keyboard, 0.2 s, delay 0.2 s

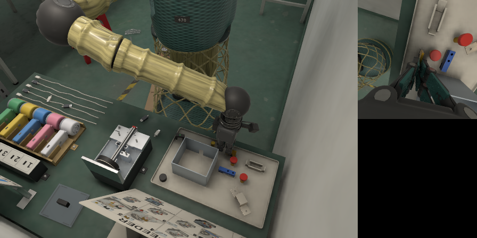R 127 768 462, 0 100 0, -42 0 -91, 4. Base. Camera 815, -3 79 61, 100 4 0

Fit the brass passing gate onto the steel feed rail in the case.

> a3 r24 x4
